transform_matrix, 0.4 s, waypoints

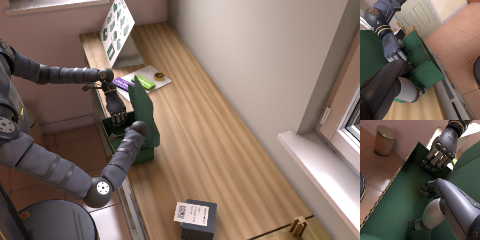R 493 -26 836, 1 1 -100, 2 100 1, 70, tips 15 3 124, 22 89 125, 5 88 125, -12 90 122, -27 92 108. L 457 123 848, 1 -17 -99, -5 98 -17, 4, tips 15 -39 122, 20 -58 125, 5 -59 124, -12 -62 120, -28 -60 109. Base. Camera 281 -1020 1945, 29 67 -69, 93 -37 4
right matrix: -1.000 0.024 0.009 0.493 0.024 1.000 0.006 -0.026 -0.009 0.007 -1.000 0.836; gripper: 0.070; thumb: 0.015 0.003 0.124; index: 0.022 0.089 0.125; middle: 0.005 0.088 0.125; ring: -0.012 0.090 0.122; little: -0.027 0.092 0.108
left matrix: -0.998 -0.054 0.011 0.457 -0.055 0.985 -0.167 0.123 -0.002 -0.167 -0.986 0.848; gripper: 0.004; thumb: 0.015 -0.039 0.122; index: 0.020 -0.058 0.125; middle: 0.005 -0.059 0.124; ring: -0.012 -0.062 0.120; little: -0.028 -0.060 0.109
base: 0.000 0.000 0.000

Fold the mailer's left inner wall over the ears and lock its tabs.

right matrix: -1.000 0.025 0.000 0.492 0.025 1.000 -0.008 -0.030 0.000 -0.008 -1.000 0.822; gripper: 0.068; thumb: 0.015 0.006 0.125; index: 0.020 0.088 0.125; middle: 0.004 0.089 0.125
left matrix: -0.998 -0.059 0.003 0.460 -0.059 0.998 -0.006 0.123 -0.002 -0.006 -1.000 0.838; gripper: 0.000; thumb: 0.018 -0.060 0.113; index: 0.020 -0.043 0.119; middle: 0.005 -0.053 0.122; little: -0.027 -0.057 0.109
